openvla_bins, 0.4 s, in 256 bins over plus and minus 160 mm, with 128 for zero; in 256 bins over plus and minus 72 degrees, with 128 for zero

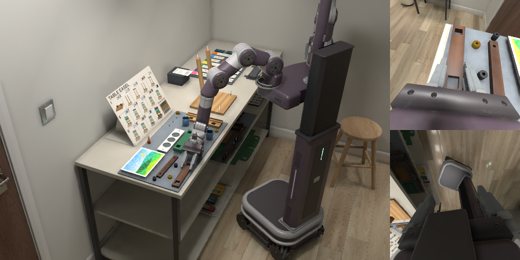R 722 -434 2526, -3 91 42, 95 16 -28, 94. L -40 180 2037, -32 89 -34, -92 -21 32, 35. Base. Camera 2112, 0 -83 -56

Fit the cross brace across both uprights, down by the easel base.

128 128 128 128 128 128 255 128 119 121 128 128 128 68 128 128 128
